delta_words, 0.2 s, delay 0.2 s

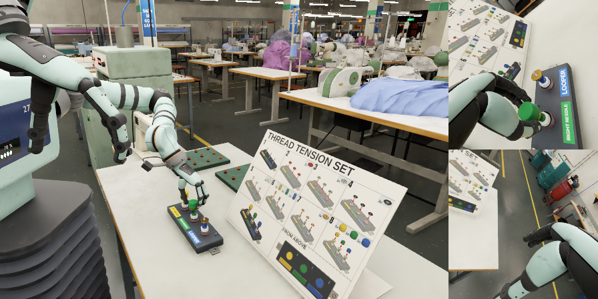R -154 111 293, 0 100 0, 99 0 -15, 81, tips 13 -10 103, 18 89 104, 3 90 105. L -95 454 741, 0 100 -1, -92 1 40, 27, tips 13 -19 104, 20 -59 105, 5 -60 106. Base. Camera 1336, 0 37 93, 100 1 0

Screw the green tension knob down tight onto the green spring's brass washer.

R down 1 near 1 L right 1 up 1 near 1 ccw 49 tipright 1 close 1t500500500i500500500m500500500 B500500500
